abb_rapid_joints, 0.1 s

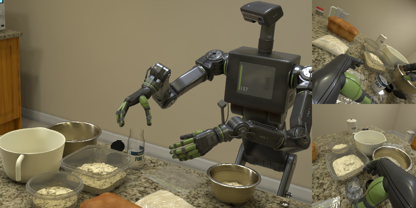R joints 63 22 -28 78 17 -85 79, 703 -232 1071, 44 37 -82, 65 -76 0, 82, tips 15 -2 124, 21 94 126, 4 96 125, -12 96 122, -28 97 106. L joints 52 8 -39 72 44 -37 69, 672 -70 1023, 17 -91 -37, -98 -18 -1, 96, tips 15 12 123, 21 -106 124, 4 -106 125, -13 -107 122, -28 -104 102. Torso joints 420. Camera 2110 645 1694, -83 -47 -31, -51 86 6
T_ROB_R: MoveAbsJ [63.0,21.6,-28.3,78.3,17.0,-85.4,79.3], vmax, fine, tool0;
T_ROB_R: g_MoveTo 82.4;
T_ROB_R: Set_thumb [15.1,-2.3,124.4];
T_ROB_R: Set_index [21.0,94.4,125.5];
T_ROB_R: Set_middle [4.0,95.8,125.3];
T_ROB_R: Set_ring [-12.5,95.9,121.6];
T_ROB_R: Set_little [-28.2,96.7,106.3];
T_ROB_L: MoveAbsJ [52.4,8.2,-39.5,72.2,44.3,-37.4,69.3], vmax, fine, tool0;
T_ROB_L: g_MoveTo 96.0;
T_ROB_L: Set_thumb [15.0,12.0,123.1];
T_ROB_L: Set_index [21.1,-105.7,124.2];
T_ROB_L: Set_middle [4.0,-106.2,125.3];
T_ROB_L: Set_ring [-12.6,-106.9,121.5];
T_ROB_L: Set_little [-28.1,-104.4,102.2];
Set_torso [419.8];

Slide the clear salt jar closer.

T_ROB_R: MoveAbsJ [60.8,20.2,-29.1,75.9,15.1,-81.5,80.3], vmax, fine, tool0;
T_ROB_R: g_MoveTo 80.2;
T_ROB_R: Set_thumb [15.1,-1.3,124.4];
T_ROB_R: Set_index [21.0,94.0,125.5];
T_ROB_R: Set_middle [4.0,95.1,125.3];
T_ROB_R: Set_ring [-12.5,91.9,121.7];
T_ROB_R: Set_little [-27.2,93.7,107.3];
